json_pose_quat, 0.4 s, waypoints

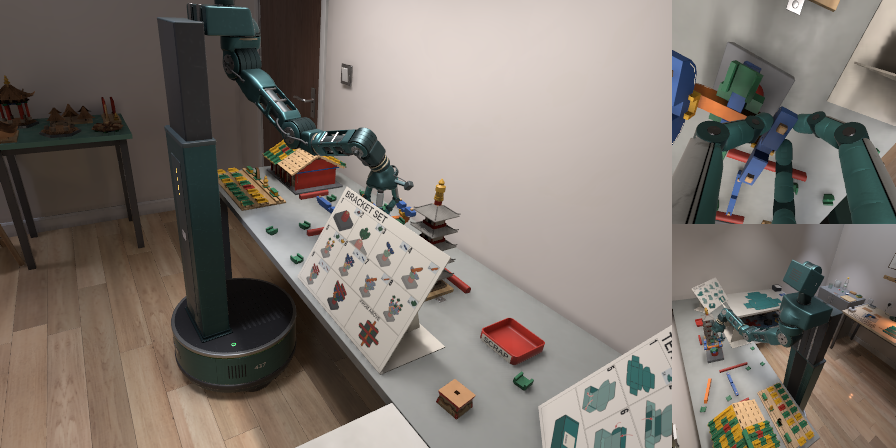R 288 -556 152, 2 0 -100, -98 21 -2, 22, tips 0 -21 153, 16 9 152, -17 10 152. Base. Camera -503 -1500 729, 50 74 -45, 84 -53 5
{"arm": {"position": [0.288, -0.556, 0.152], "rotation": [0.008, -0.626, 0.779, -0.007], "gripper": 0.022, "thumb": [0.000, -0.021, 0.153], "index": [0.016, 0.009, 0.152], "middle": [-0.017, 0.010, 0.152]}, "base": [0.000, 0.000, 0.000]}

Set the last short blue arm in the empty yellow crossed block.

{"arm": {"gripper": 0.027, "thumb": [0.000, -0.023, 0.153], "index": [0.017, 0.010, 0.152], "middle": [-0.019, 0.011, 0.151]}}
